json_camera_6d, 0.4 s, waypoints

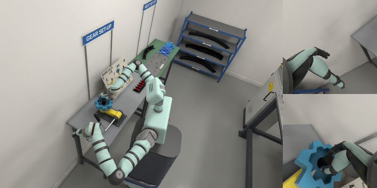R -329 59 1512, -15 70 70, -96 -26 6, 43, tips 13 11 104, 18 67 105, 4 67 105. L -393 291 1139, -15 70 70, 96 28 -8, 81, tips 13 10 103, 18 -89 104, 3 -89 105. Base. Camera 1301, 15 -70 -69
{"right": {"position": [-0.329, 0.059, 1.512], "rotation": [-0.229, 0.664, -0.712, -0.963, -0.264, 0.064], "gripper": 0.043, "thumb": [0.013, 0.011, 0.104], "index": [0.018, 0.067, 0.105], "middle": [0.004, 0.067, 0.105]}, "left": {"position": [-0.393, 0.291, 1.139], "rotation": [0.252, -0.654, 0.714, 0.956, 0.283, -0.077], "gripper": 0.081, "thumb": [0.013, 0.010, 0.103], "index": [0.018, -0.089, 0.104], "middle": [0.003, -0.089, 0.105]}, "base": [0.000, 0.000, 0.000]}

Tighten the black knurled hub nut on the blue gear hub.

{"right": {"position": [-0.328, 0.058, 1.513], "rotation": [0.161, 0.708, -0.687, -0.976, 0.010, -0.219], "gripper": 0.044, "thumb": [0.013, 0.011, 0.104], "index": [0.018, 0.066, 0.105], "middle": [0.003, 0.067, 0.105]}, "left": {"position": [-0.393, 0.291, 1.140], "rotation": [0.251, -0.653, 0.715, 0.956, 0.283, -0.076], "gripper": 0.081, "thumb": [0.013, 0.010, 0.103], "index": [0.018, -0.089, 0.104], "middle": [0.003, -0.089, 0.105]}, "base": [0.000, 0.000, 0.001]}
